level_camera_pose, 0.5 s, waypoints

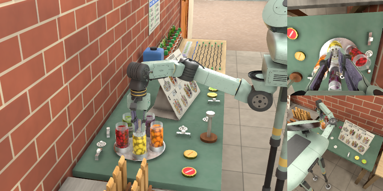R -25 697 1262, 0 100 0, -96 0 28, 20. Base. Camera 848, 0 40 92, 100 1 0
R494674565500600500404500528020 B500500500

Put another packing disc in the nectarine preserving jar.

R504664575500600500404500527050
